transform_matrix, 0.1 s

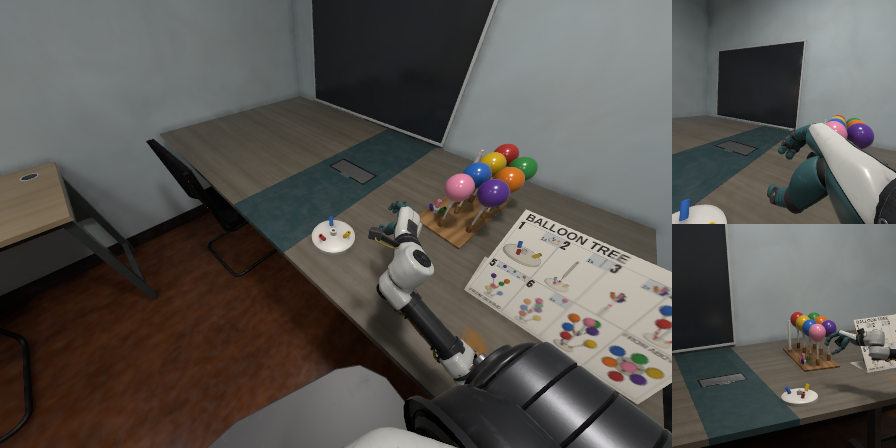R 458 -388 211, 77 -8 -64, 37 -76 54, 46, tips 15 17 124, 24 77 125, 6 78 125, -10 40 66, -21 39 60. Base. Camera 91 -39 675, 63 -30 -72, -42 -91 2
matrix: 0.529 0.366 0.765 0.458 0.645 -0.760 -0.082 -0.388 0.551 0.537 -0.638 0.211; gripper: 0.046; thumb: 0.015 0.017 0.124; index: 0.024 0.077 0.125; middle: 0.006 0.078 0.125; ring: -0.010 0.040 0.066; little: -0.021 0.039 0.060
base: 0.000 0.000 0.000

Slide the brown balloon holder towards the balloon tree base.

matrix: 0.554 0.319 0.769 0.451 0.551 -0.833 -0.052 -0.388 0.624 0.453 -0.637 0.196; thumb: 0.015 0.016 0.124; index: 0.024 0.076 0.125; ring: -0.010 0.040 0.065; little: -0.020 0.039 0.060
